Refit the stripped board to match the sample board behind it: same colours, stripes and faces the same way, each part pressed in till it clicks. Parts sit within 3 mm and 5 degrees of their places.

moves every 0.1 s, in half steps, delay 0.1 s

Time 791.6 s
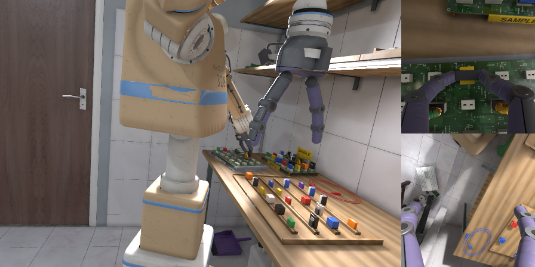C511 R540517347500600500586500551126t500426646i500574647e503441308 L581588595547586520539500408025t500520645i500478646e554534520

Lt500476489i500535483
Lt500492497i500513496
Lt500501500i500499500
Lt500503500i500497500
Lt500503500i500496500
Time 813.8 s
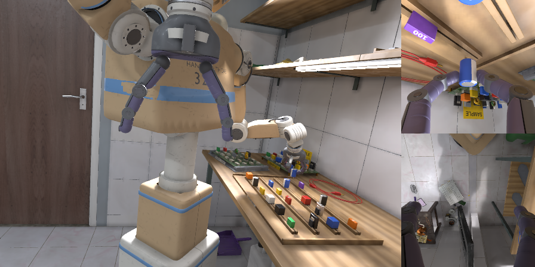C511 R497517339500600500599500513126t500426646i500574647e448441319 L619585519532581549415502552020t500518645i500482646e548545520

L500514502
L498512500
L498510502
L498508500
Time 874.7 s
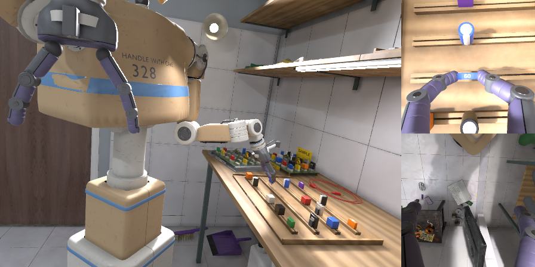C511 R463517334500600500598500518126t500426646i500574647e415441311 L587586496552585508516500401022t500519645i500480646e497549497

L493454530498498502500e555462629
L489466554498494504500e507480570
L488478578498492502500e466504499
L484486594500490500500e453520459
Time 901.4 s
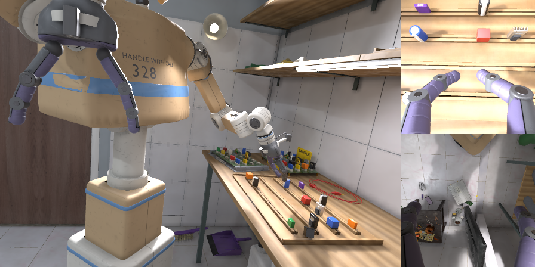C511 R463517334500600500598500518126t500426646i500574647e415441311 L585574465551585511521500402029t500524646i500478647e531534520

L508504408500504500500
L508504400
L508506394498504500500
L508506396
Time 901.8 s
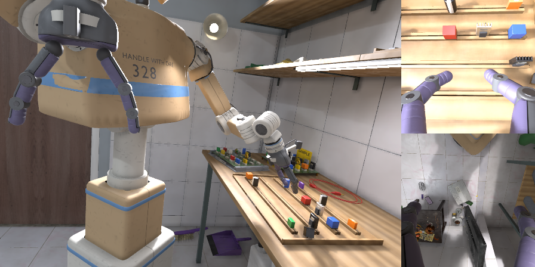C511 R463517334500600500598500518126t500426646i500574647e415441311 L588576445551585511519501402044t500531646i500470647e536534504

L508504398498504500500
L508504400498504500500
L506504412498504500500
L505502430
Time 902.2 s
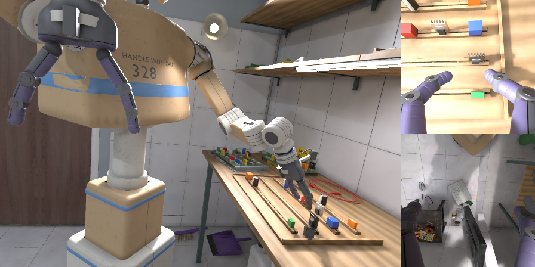C511 R463517334500600500598500518126t500426646i500574647e415441311 L590578423551586510517501401044t500531646i500470647e536533482

L503502454
L501500474498502500500
L500498490
hold
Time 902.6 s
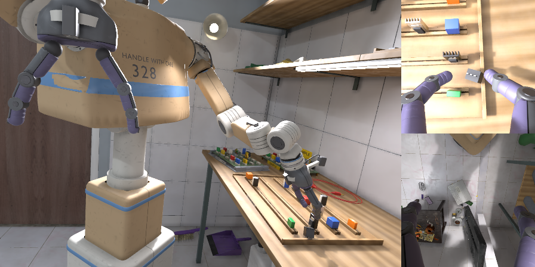C511 R463517334500600500598500518126t500426646i500574647e415441311 L591578414551586509516501401044t500531646i500470647e534530471

hold
L500506504490506490500t500496499i500504499
L500512506482512482500t500488497i500516496
L498514510478514478500t500495499i500507499
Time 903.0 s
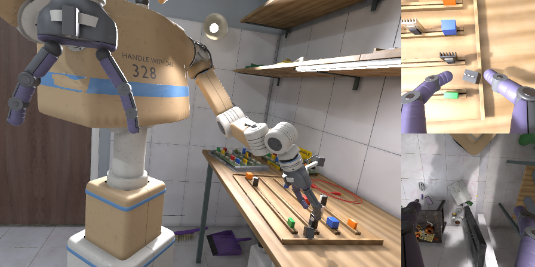C511 R463517334500600500598500518126t500426646i500574647e415441311 L591580414555584503513496401041t500529646i500472646e534531472

L496514510478514478500t500488497i500518495
L496516508478514478500t500505501i500493502
L498516506478514478500t500505502
L498516508478514478500e475522547
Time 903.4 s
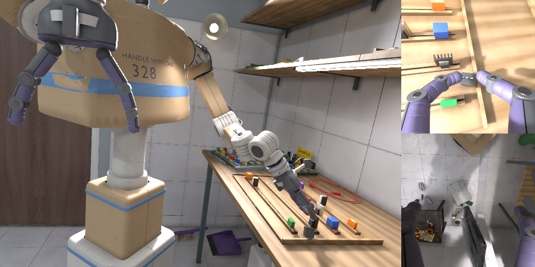C511 R463517334500600500598500518126t500426646i500574647e415441311 L591583414566573485501479402024t500522644i500482644e532537485

L498516508478514478500t500503501
L498516508478514478500e469520541
L498514508480514478500e469518535
L498508506486508486500e478510520
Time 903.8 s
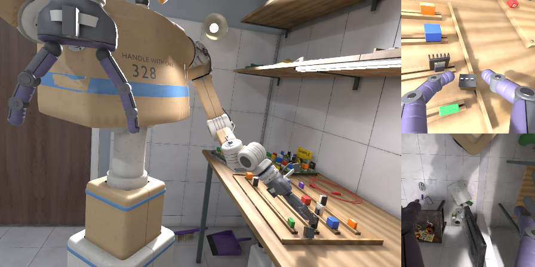C511 R463517334500600500598500518126t500426646i500574647e415441311 L591586415574559467487465407037t500527646i500473646e526541494

Le492504506
hold
hold
hold
hold
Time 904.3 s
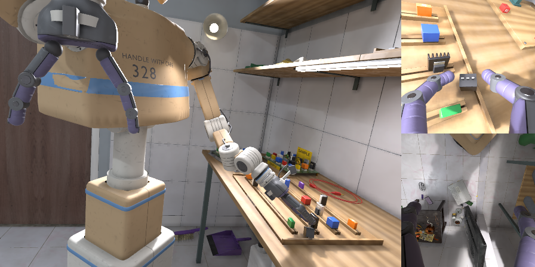C511 R463517334500600500598500518126t500426646i500574647e415441311 L591587415575554463483461409038t500527646i500473646e524542497

L496510498t500498500i500503500
L494524494t500494498i500508498
L494528492t500498500i500503500
L496522492t500501500i500498500
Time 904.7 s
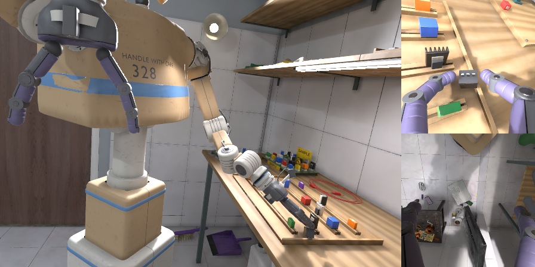C511 R463517334500600500598500518126t500426646i500574647e415441311 L590590414575554463483461409030t500524645i500477646e523543495

L498514494i500496501
L498506498
hold
hold
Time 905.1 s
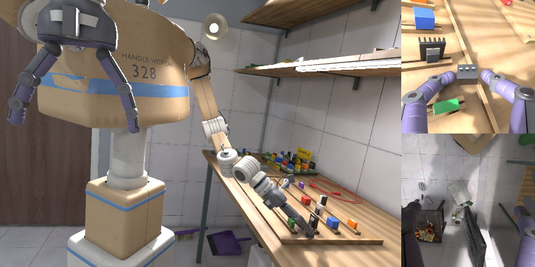C511 R463517334500600500598500518126t500426646i500574647e415441311 L590593413575554463483461409035t500526646i500475646e521543493

Lt500496500i500504500
hold
Lt500496500i500504500
Lt500496500i500504500
Lt500496500i500504500
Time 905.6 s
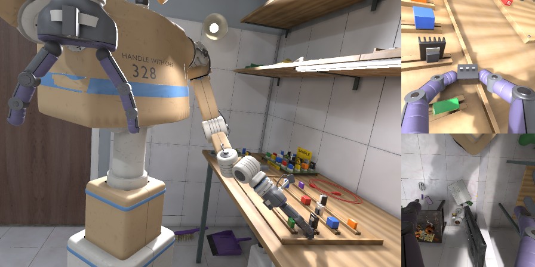C511 R463517334500600500598500518126t500426646i500574647e415441311 L590593413575554463483461409027t500522646i500478646e521543493

Lt500499500i500501500
Lt500497499i500505498
Lt500493497i500512496
Lt500490496i500516494
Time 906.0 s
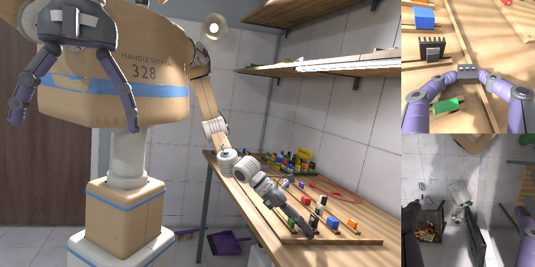C511 R463517334500600500598500518126t500426646i500574647e415441311 L590593413575554463483461409025t500521646i500479646e521543493

L500492506
L500482510t500490497i500515495
L502464512
L502454516502502500500
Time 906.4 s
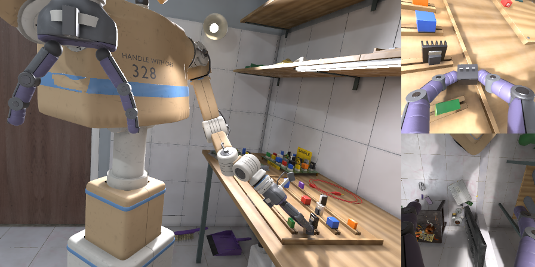C511 R463517334500600500598500518126t500426646i500574647e415441311 L590591414575554463483461409023t500520645i500480646e522543494

L500462518512512502500e525488534
L498478520522520504500e531482537
L498484522526524503500
L498486522526526505500
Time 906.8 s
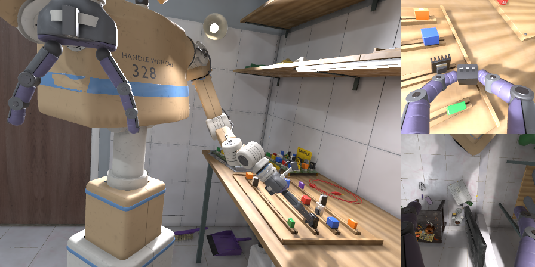C511 R463517334500600500598500518126t500426646i500574647e415441311 L590585417571560462475471408023t500520645i500480646e526541501

L498486522526526505500
L498486522526526505500
L496486520526526505500
L496486520526528505500
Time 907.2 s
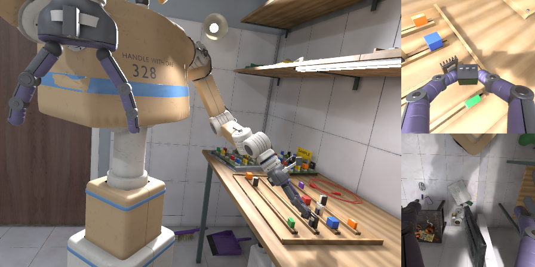C511 R463517334500600500598500518126t500426646i500574647e415441311 L590583421561569462458488410023t500520645i500480646e529538507

L498488522526526505500
L498490522526526507500
L496490520528526507500e501504468
L496492520528526505500
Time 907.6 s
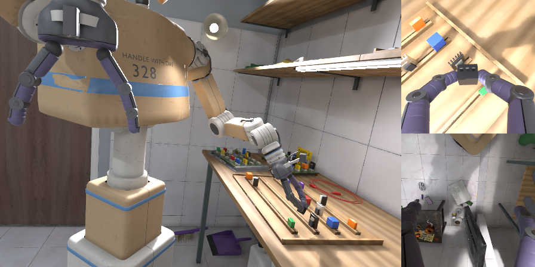C511 R463517334500600500598500518126t500426646i500574647e415441311 L589581425552578466442503419023t500520646i500480646e529538506

L496492520526526505500
L496494518526526507500
L496494518528526507500
L496494518528526505500
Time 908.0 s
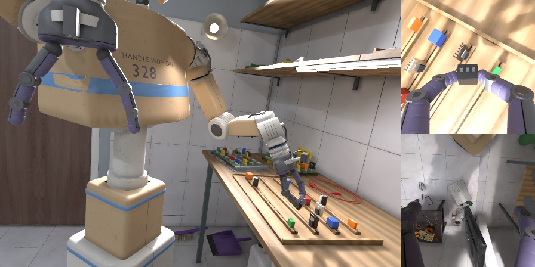C511 R463517334500600500598500518126t500426646i500574647e415441311 L588580430543586473427515433023t500520646i500480646e529539498

L496496518528524505500e495496430
L496498518528524505500e489496426
L494500516528526507500e491494434
L494498516528526505500e495490446
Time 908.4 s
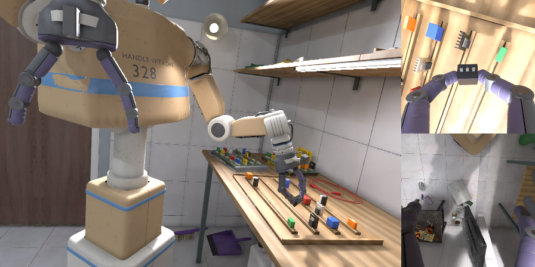C511 R463517334500600500598500518126t500426646i500574647e415441311 L588580434536592483416524451023t500520646i500480646e528539485

L494498516528526505500e497488458
L494500518528526505500e501490470
L494500518528524505500e506490482
L494502518528524505500e508492490
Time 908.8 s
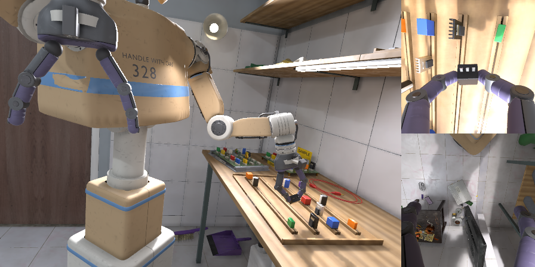C511 R463517334500600500598500518126t500426646i500574647e415441311 L587580438530595495408528474023t500520646i500480646e526537476

L496504520528526505500e512494496
L496504520526526503500e512494500
L496506520526524503500e512494504
L494506520528524505500e514494506
